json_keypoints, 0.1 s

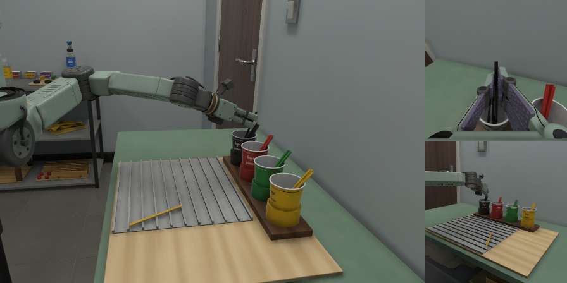R 858 197 171, 87 28 -41, 30 -95 1, 6. Base. Camera 539 -736 455, 20 92 -35, 98 -20 4
{"arm": {"points": [753.7, 164.0, 220.1, 854.2, 209.7, 171.2, 862.3, 184.5, 171.4]}, "base": [0.0, 0.0, 0.000]}

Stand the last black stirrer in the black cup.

{"arm": {"points": [747.1, 160.2, 189.9, 849.0, 207.5, 145.3, 857.5, 180.8, 145.3]}}
